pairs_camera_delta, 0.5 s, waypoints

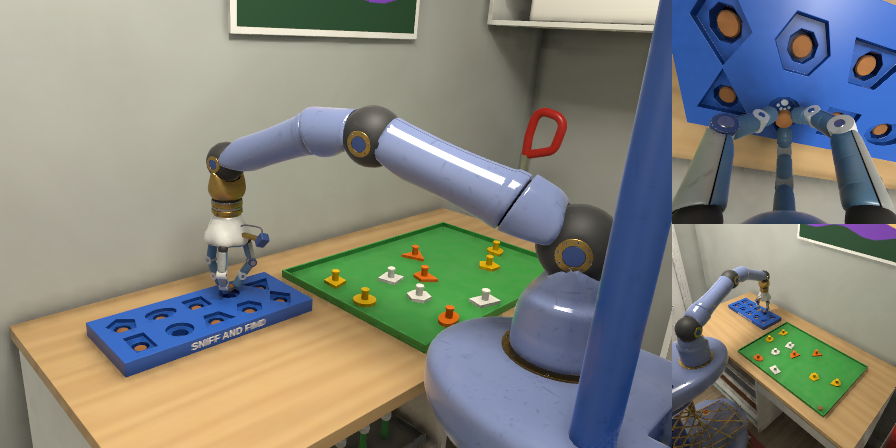R -217 120 1182, -4 94 33, -89 11 -43, 17, tips 0 -16 146, 14 9 146, -15 9 147. Base. Camera 553, 5 -95 -32

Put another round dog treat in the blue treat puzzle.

position x=+0 y=+4 z=+0 rotation rx=+0.4 ry=-0.1 rz=+0.4 grip=-15 thumb thumb_x=+0 thumb_y=+3 thumb_z=-2 index index_x=-4 index_y=-3 index_z=-2 middle middle_x=+5 middle_y=-3 middle_z=-3 | base forward=+0 left=+0 turn_left=+0.0
